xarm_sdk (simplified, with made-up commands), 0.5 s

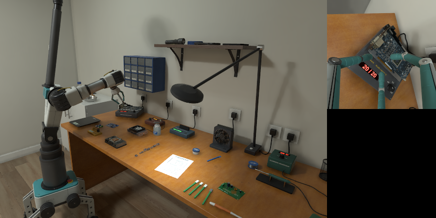R 673 251 881, 49 29 -82, 79 -54 28, 50, tips 0 -31 199, 27 15 199, -27 16 199. Base. Camera -100 -1570 1415, 55 79 -29, 82 -57 2
arm.set_servo_cartesian([673.2, 250.8, 881.2, 161.2, -29.9, 65.3])
arm.set_gripper_position(242)
arm.move_thumb(0.0, -31.5, 199.3)
arm.move_index(27.0, 15.5, 199.2)
arm.move_middle(-27.1, 15.9, 199.4)
base.move(0.0, 0.0, 0.0)

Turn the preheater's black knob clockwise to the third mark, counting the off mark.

arm.set_servo_cartesian([681.3, 228.8, 880.3, 173.2, -31.7, 37.6])
arm.set_gripper_position(202)
arm.move_thumb(0.0, -26.5, 198.4)
arm.move_index(22.1, 12.5, 198.1)
arm.move_middle(-21.2, 11.8, 197.8)
base.move(0.1, 0.1, 0.0)
